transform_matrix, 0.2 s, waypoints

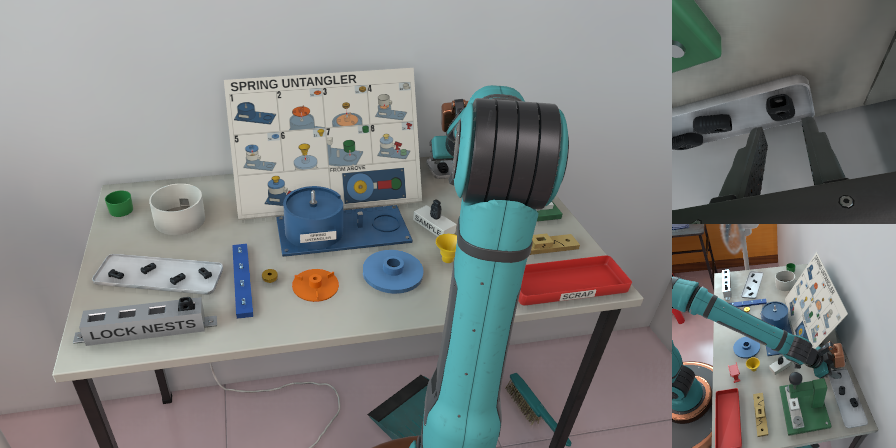R 697 -347 43, 67 -21 -71, 29 96 0, 33. Base. Camera -351 371 771, 74 -30 -60, -38 -93 0
matrix: -0.680 0.289 0.674 0.697 0.203 0.957 -0.206 -0.347 -0.705 -0.003 -0.709 0.043; gripper: 0.033
base: 0.000 0.000 0.000

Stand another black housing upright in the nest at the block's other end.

matrix: -0.681 0.285 0.675 0.696 0.200 0.959 -0.202 -0.347 -0.704 -0.002 -0.710 0.034
